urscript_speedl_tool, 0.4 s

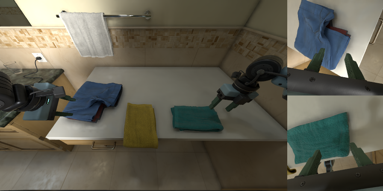R 363 365 276, -9 100 1, 99 9 -9, 71. L -300 311 239, 8 88 48, 0 48 -88, 49. Base. Head 0 46. Camera 1258, 0 72 70, 100 0 0

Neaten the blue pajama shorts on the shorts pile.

speedl(in_tool([0.006, 0.014, 0.003, -0.01, -0.01, -0.05]), a=5) # right
rq_move(91) # right
speedl(in_tool([0.000, 0.000, 0.000, 0.00, 0.00, 0.00]), a=5) # left
rq_move(141) # left
set_base([0.000, 0.000, 0.000])
set_head([0.00, 0.00])
